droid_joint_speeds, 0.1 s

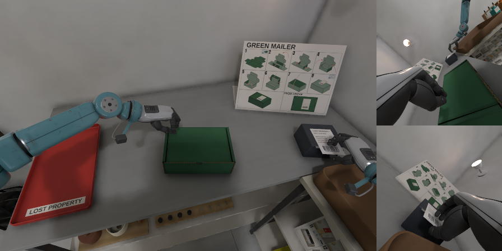R joints 43 83 -85 96 119 32 -31, 480 -496 902, 56 -3 -83, 83 -5 56, 26, tips 15 26 125, 21 68 125, 4 67 125. L joints 61 36 -69 85 102 -39 -48, 525 52 951, 12 -35 -93, -28 88 -37, 0, tips 13 -39 123, 21 -48 125, 4 -49 124. Torso joints 358. Base. Head 0 48. Camera 130 0 1413, 67 0 -74, 0 -100 0

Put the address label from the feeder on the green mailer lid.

[0.00, 0.00, 0.00, 0.01, 0.00, 0.00, 0.00, 0.87, 0.005, 0.132, 0.007, 0.003, -0.083, 0.005, 0.000, -0.092, 0.009, 0.00, 0.00, 0.00, 0.01, 0.00, 0.00, 0.01, 1.00, 0.000, 0.000, 0.000, 0.000, 0.000, 0.000, 0.000, 0.000, 0.000, 0.000, 0.000, 0.000, 0.00, 0.00, 0.00]
